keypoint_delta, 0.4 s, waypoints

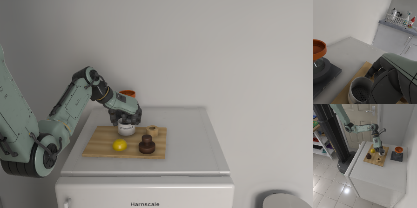R -119 491 991, -4 94 34, 99 0 12, 41, tips 19 15 149, 20 97 150, 8 52 83, -13 48 74. Camera 551, 0 39 92, 100 0 0

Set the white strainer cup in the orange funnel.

R499437520515499501485499498t501512499i501489499m500500493r500501495
